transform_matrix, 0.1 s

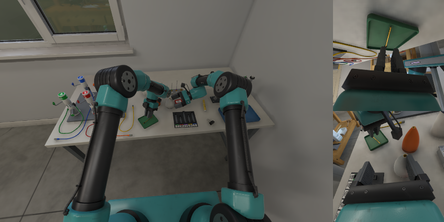R 709 -113 80, -12 93 -34, 99 13 0, 80. L 622 76 54, -43 28 -86, -73 -67 15, 16. Camera 48 -6 739, 66 -5 -75, -7 -100 0
right matrix: -0.044 0.991 -0.124 0.709 0.341 0.131 0.931 -0.113 0.939 -0.002 -0.344 0.080; gripper: 0.080
left matrix: 0.535 -0.725 -0.433 0.622 -0.686 -0.672 0.279 0.076 -0.494 0.148 -0.857 0.054; gripper: 0.016

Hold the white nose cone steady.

right matrix: 0.001 1.000 -0.001 0.711 0.344 0.001 0.939 -0.119 0.939 -0.002 -0.344 0.081
left matrix: 0.539 -0.727 -0.425 0.617 -0.682 -0.673 0.286 0.081 -0.494 0.135 -0.859 0.032
